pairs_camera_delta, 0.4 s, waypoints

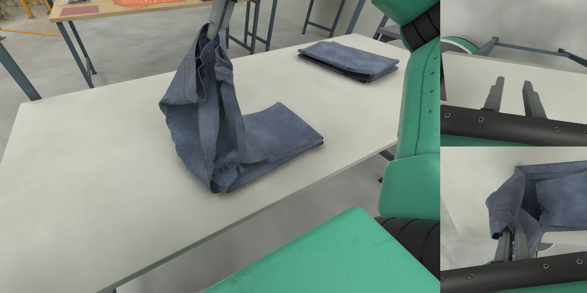R -10 -229 406, -32 77 55, 83 -5 55, 5. L -505 130 297, -3 66 75, -44 -68 59, 30. Base. Head -26 46. Camera 1240, 0 -70 -72

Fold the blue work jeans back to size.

R: position x=+59 y=-9 z=+34 rotation rx=-3.7 ry=-4.7 rz=+4.5 grip=-1 | L: position x=+0 y=+0 z=+0 rotation rx=-0.1 ry=-0.1 rz=+0.1 | base forward=+0 left=+0 turn_left=+0.0
